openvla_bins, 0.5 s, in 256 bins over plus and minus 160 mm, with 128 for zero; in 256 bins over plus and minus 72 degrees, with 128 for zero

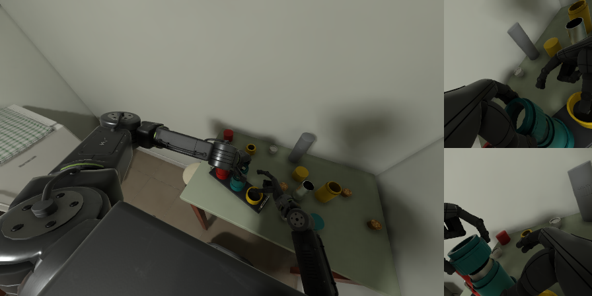R 141 135 609, -84 -11 53, 44 -70 56, 76, tips 13 -5 104, 20 84 105, 5 84 105, -8 34 56, -18 33 50. L 76 82 593, 0 62 79, -68 57 -45, 52, tips 13 -8 105, 20 -73 105, 5 -73 105, -9 -36 47, -18 -35 43. Base. Head 23 52. Camera 678, 0 -62 -78

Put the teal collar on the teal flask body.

105 124 142 128 128 128 242 128 128 128 128 128 128 128 128 128 128 128 128 128 128 128 128 128 128 128 128 128 117 128 128 128 128 128 128 128 128 128 128 128 128 128 128 128 128 128 128 128 128
